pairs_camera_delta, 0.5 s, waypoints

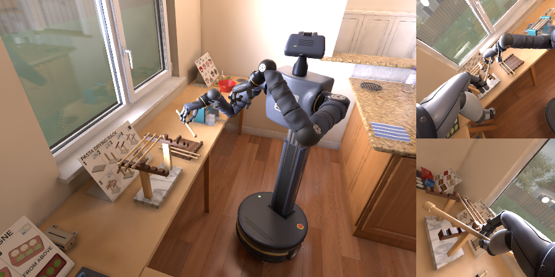R -127 -96 1429, -40 85 35, -83 -18 -53, 8, tips 15 35 124, 24 57 126, 6 58 125, -10 42 56, -22 42 51. L 154 -159 1175, -1 83 56, 88 27 -39, 45, tips 15 -17 124, 24 -77 125, 6 -77 125, -10 -40 66, -21 -39 59. Base. Camera 1059, 0 -83 -56

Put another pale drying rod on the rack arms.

R: position x=-45 y=+39 z=-86 rotation rx=-2.6 ry=+17.1 rz=+13.8 grip=-8 thumb thumb_x=+1 thumb_y=+8 thumb_z=-2 index index_x=-1 index_y=-4 index_z=-2 middle middle_x=+0 middle_y=-3 middle_z=-1 ring ring_x=+0 ring_y=+0 ring_z=+0 little little_x=+1 little_y=+0 little_z=+0 | L: position x=+0 y=+0 z=+0 rotation rx=+0.1 ry=+0.0 rz=+0.0 grip=+1 thumb thumb_x=+0 thumb_y=+1 thumb_z=+0 index index_x=+0 index_y=-1 index_z=+1 middle middle_x=+0 middle_y=+0 middle_z=+0 ring ring_x=+0 ring_y=+0 ring_z=+0 little little_x=+0 little_y=+0 little_z=+0 | base forward=+0 left=+0 turn_left=+0.0
